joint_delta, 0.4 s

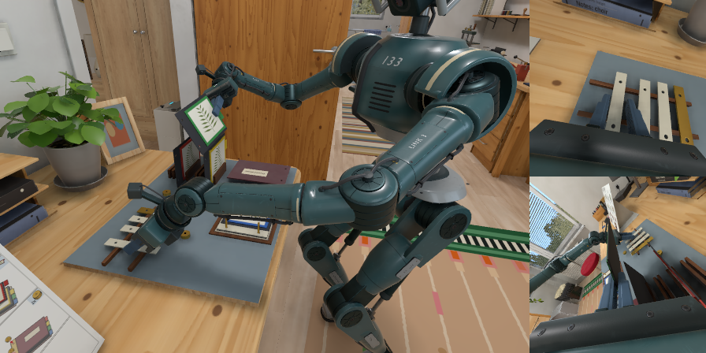R joints 38 47 -23 97 -72 67 -17, 519 -171 982, 27 89 -38, 74 -44 -51, 4. L joints 66 28 -75 58 -117 35 9, 717 167 805, 67 -29 -68, -40 -92 0, 29. Torso joints 336. Base. Camera 559 716 1255, -19 -85 -48, -98 21 3

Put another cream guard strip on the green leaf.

R458526481612512453704496 L499500500500500499500471 B500500500
